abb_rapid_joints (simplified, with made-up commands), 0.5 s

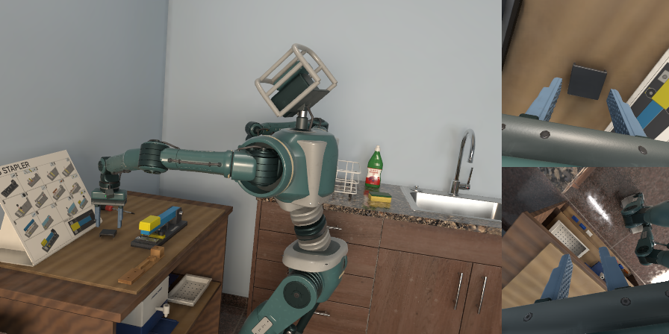R joints 126 72 -121 125 -79 86 -25, 356 -300 180, 1 1 -100, -97 26 0, 37. L joints 91 28 -112 54 -75 73 -34, 605 256 52, 0 -1 -100, 84 54 -1, 62. Torso joints 388. Base. Camera -475 1333 577, 44 -88 -19, -88 -46 9
T_ROB_R: MoveAbsJ [125.9,72.0,-121.0,125.3,-79.5,86.2,-25.1], v10, fine, tool0;
T_ROB_R: g_MoveTo 37.4;
T_ROB_L: MoveAbsJ [91.2,27.7,-112.1,53.8,-75.5,73.2,-33.7], v10, fine, tool0;
T_ROB_L: g_MoveTo 62.2;
Set_torso [388.2];
Set_base [0.0,0.0,0.0];

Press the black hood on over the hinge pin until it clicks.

T_ROB_L: MoveAbsJ [89.9,27.4,-112.2,53.0,-75.9,72.0,-34.0], v20, fine, tool0;
Set_base [0.0,0.1,0.0];
